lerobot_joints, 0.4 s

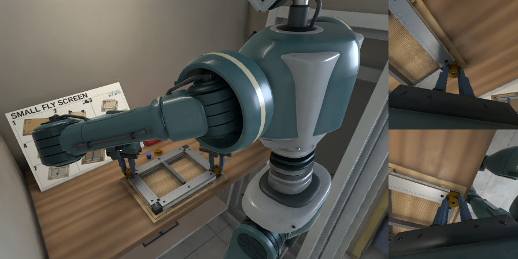R joints 71 10 -113 118 -119 77 0, 233 3 880, 0 -1 -100, -91 -41 0, 23. L joints 73 45 -101 93 -104 68 -5, 457 231 879, -1 0 -100, 83 56 -1, 23. Torso joints 498. Base. Camera -208 524 1479, 61 -58 -54, -71 -71 -4
{"right_j1.pos": 71.0, "right_j2.pos": 10.3, "right_j3.pos": -113.0, "right_j4.pos": 117.6, "right_j5.pos": -119.3, "right_j6.pos": 77.2, "right_j7.pos": 0.2, "right_grip.pos": 21, "left_j1.pos": 73.1, "left_j2.pos": 45.5, "left_j3.pos": -100.6, "left_j4.pos": 93.0, "left_j5.pos": -103.5, "left_j6.pos": 68.4, "left_j7.pos": -4.7, "left_grip.pos": 21, "t1.pos": 498.1, "forward.pos": 0.0, "left.pos": 0.0, "turn_left.pos": 0.0}

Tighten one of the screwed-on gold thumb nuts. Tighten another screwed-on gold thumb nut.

{"right_j1.pos": 61.3, "right_j2.pos": 13.8, "right_j3.pos": -104.8, "right_j4.pos": 117.8, "right_j5.pos": -124.7, "right_j6.pos": 85.3, "right_j7.pos": 51.9, "right_grip.pos": 15, "left_j1.pos": 76.2, "left_j2.pos": 44.8, "left_j3.pos": -105.1, "left_j4.pos": 93.1, "left_j5.pos": -102.0, "left_j6.pos": 66.4, "left_j7.pos": -60.6, "left_grip.pos": 14, "t1.pos": 497.7, "forward.pos": 0.0, "left.pos": 0.0, "turn_left.pos": 0.0}
